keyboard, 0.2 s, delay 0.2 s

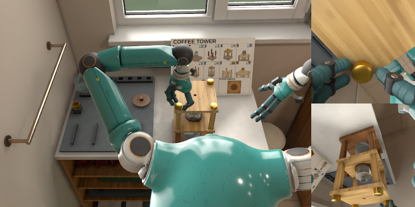R 355 839 764, -51 84 19, -35 0 -94, 126, tips 0 -75 146, 12 74 147, -12 74 147. L 60 864 788, -3 100 -2, 74 1 -68, 33, tips 0 26 146, 12 -25 147, -12 -25 146. Base. Camera 1971, -3 74 68, 100 4 0

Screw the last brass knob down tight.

L> w1 q26
